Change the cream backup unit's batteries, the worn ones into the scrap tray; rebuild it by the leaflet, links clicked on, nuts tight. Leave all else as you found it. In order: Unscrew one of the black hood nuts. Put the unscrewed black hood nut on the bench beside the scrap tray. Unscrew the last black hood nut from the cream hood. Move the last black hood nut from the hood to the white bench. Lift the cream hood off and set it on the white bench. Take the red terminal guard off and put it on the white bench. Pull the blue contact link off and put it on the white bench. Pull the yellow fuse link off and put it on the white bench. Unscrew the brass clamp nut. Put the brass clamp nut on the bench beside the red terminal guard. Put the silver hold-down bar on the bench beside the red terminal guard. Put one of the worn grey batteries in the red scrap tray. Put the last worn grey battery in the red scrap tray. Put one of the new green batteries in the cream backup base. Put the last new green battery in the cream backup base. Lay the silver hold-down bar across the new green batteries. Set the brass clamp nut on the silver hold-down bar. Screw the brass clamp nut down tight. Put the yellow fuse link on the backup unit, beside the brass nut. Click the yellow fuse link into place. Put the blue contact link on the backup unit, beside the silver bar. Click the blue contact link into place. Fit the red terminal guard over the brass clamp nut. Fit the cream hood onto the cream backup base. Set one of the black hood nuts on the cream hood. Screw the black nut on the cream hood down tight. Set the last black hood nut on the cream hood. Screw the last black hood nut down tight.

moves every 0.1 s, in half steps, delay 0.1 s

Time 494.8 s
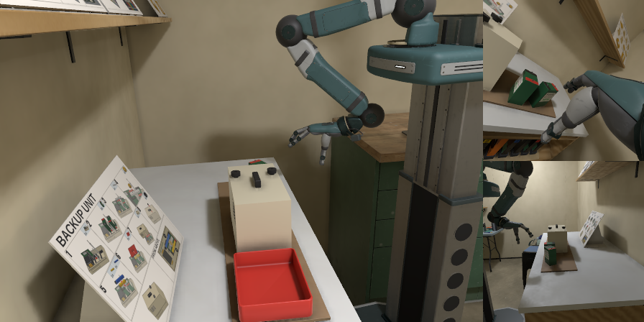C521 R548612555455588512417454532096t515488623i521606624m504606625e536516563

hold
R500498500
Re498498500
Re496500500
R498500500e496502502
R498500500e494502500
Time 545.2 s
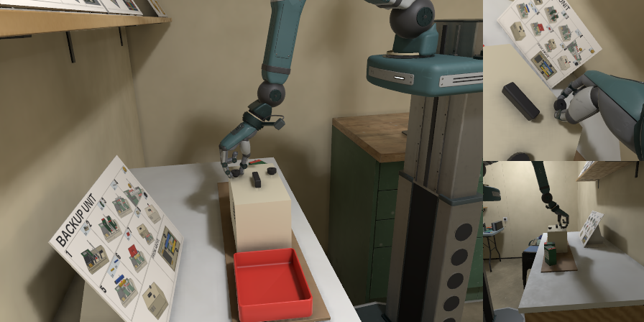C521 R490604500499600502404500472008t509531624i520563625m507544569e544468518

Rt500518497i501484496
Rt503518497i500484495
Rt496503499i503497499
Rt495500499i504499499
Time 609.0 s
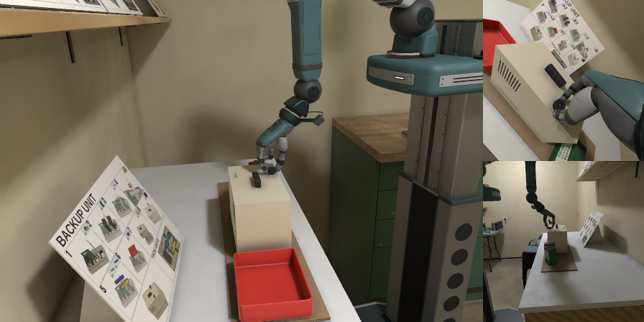C521 R516604503499600502405500469009t513530624i516564626m507544569e547463516

Rt498516496i504485495
Rt499516496i503484495
Rt499516496i502484495
Rt501516497i500484495
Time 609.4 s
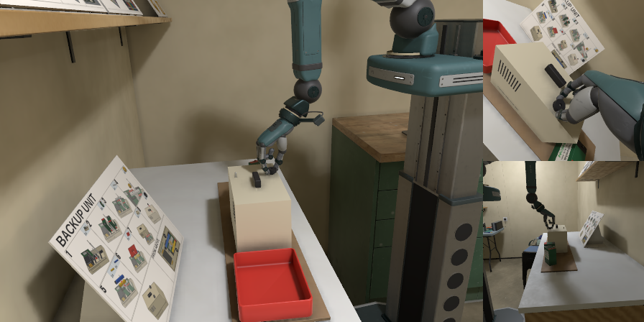C521 R516604503499600502405500469005t507533624i523562626m507544569e547463516

Rt502516498i499484496
Rt497502500i503497500
Rt495499500i504500500
Rt495497500i504502499
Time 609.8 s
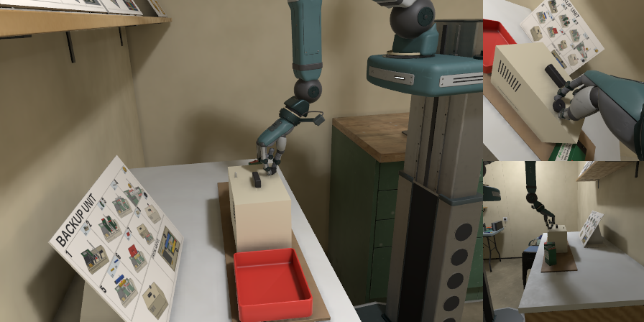C521 R516604503499600502405500469002t502535624i528560626m507544569e547463516

Rt499496500i500504499
Rt506493500i494506500
Rt513492500i489507500
Rt514494500i487505500
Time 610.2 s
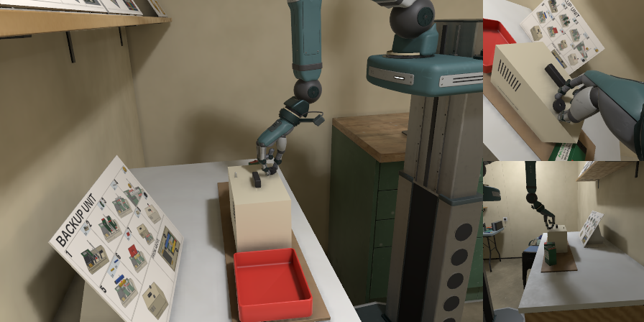C521 R516604503499600502405500469010t503530624i526565626m507544569e547463516

Rt510499500i491500500
Rt505507499i496492499
Rt502514497i500486497
Rt502515496i502485496
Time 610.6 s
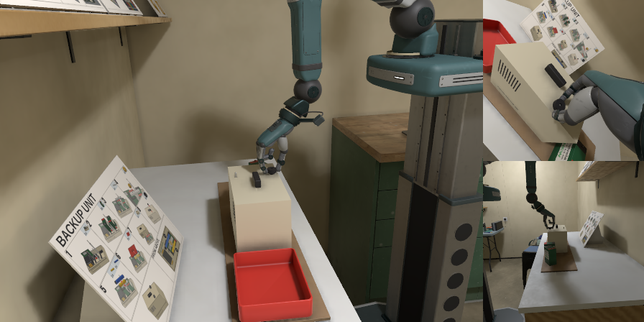C521 R516604503499600502405500469010t515529624i515565625m507544569e547463516

Rt498513496
Rt498514496i503486496
Rt497514497i504485496
Rt497515497i504485496
Rt498516497i504485496
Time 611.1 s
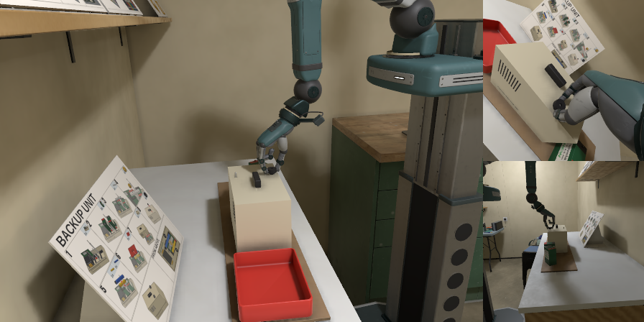C521 R516604503499600502405500469008t512531624i517564625m507544569e547463516

Rt499517497i503484496
Rt500517497
Ri500484495
Rt503516497i498484495
